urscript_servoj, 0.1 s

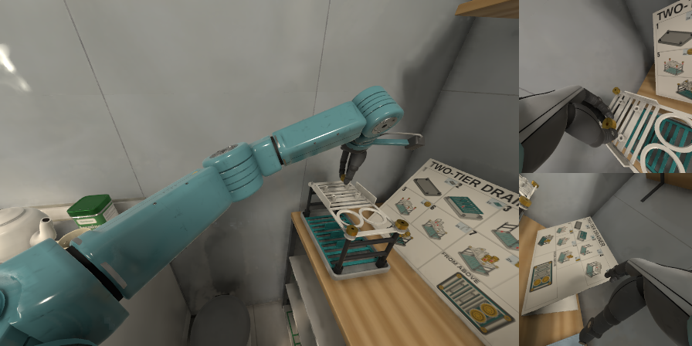R joints 40 75 -8 130 51 -75 39, 522 -375 232, 33 -11 -94, 95 2 33, 96, tips 15 -12 123, 24 105 124, 6 106 125. L joints 105 7 -66 62 45 -98 63, 681 80 255, 0 0 -100, -95 -33 0, 16, tips 14 -30 124, 23 -61 125, 6 -62 125. Torso joints 209. Base. Head 34 29. Camera 186 50 508, 73 48 -49, 55 -83 0
servoj([0.7048, 1.3045, -0.1330, 2.2670, 0.8984, -1.3157, 0.6763]) # right
rq_move(0) # right
set_thumb([0.015, -0.012, 0.123]) # right
set_index([0.024, 0.105, 0.124]) # right
set_middle([0.006, 0.106, 0.125]) # right
servoj([1.8289, 0.1206, -1.1531, 1.0742, 0.7785, -1.7051, 1.0920]) # left
rq_move(212) # left
set_thumb([0.014, -0.030, 0.124]) # left
set_index([0.023, -0.061, 0.125]) # left
set_middle([0.006, -0.062, 0.125]) # left
set_torso([0.209])
set_base([0.000, 0.000, 0.0000])
set_head([0.5882, 0.5112])

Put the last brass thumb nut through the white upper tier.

servoj([0.7281, 1.2886, -0.1512, 2.2688, 0.8949, -1.3269, 0.6702]) # right
set_thumb([0.015, -0.010, 0.124]) # right
set_index([0.024, 0.100, 0.125]) # right
set_middle([0.006, 0.104, 0.125]) # right
servoj([1.8282, 0.1208, -1.1539, 1.0645, 0.7753, -1.7019, 1.0922]) # left
rq_move(251) # left
set_thumb([0.015, -0.046, 0.119]) # left
set_index([0.022, -0.053, 0.122]) # left
set_middle([0.006, -0.054, 0.122]) # left
set_base([0.000, 0.000, 0.0002])
